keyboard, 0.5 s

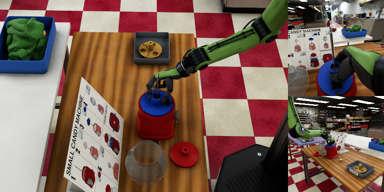R 62 1230 1015, -27 81 -52, -90 -1 44, 35, tips 15 21 124, 24 72 125, 6 72 125, -10 44 56. Base. Camera 1406, 1 77 64, 100 -1 0

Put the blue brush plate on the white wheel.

> d2 f4 x15
